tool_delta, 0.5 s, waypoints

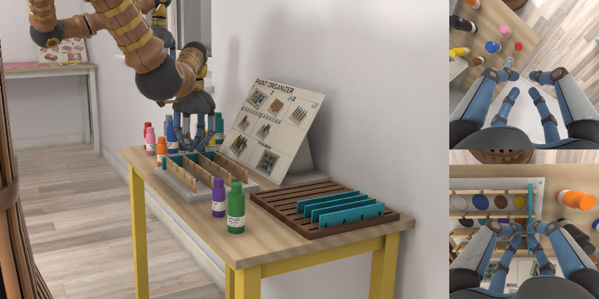R -97 439 1590, -3 100 -1, 34 1 94, 19, tips 0 -20 178, 19 1 178, 1 19 178, -19 -1 177. L -257 269 1938, -9 99 -5, -95 -11 -31, 37, tips 0 28 179, 28 0 179, 0 -28 179, -28 0 179. Base. Camera 1351, 0 27 96, 100 0 0

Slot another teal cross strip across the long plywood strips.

R330430490501499500503t500499501i502499501m499502501r498501502 L500500500500500500501t500500500i500500500m500500500r500500500 B500500500
